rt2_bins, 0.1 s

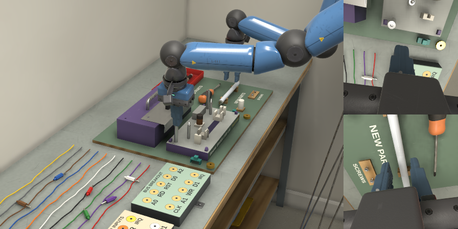R 385 -424 88, 0 0 -100, 87 -49 0, 31. L 635 28 143, -9 -15 -98, -87 49 0, 0. Base. Camera 788 1435 873, -9 -89 -45, -100 8 2

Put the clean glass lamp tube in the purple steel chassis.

0 126 124 119 128 128 128 177 128 128 128 128 128 128 255 128 128 128
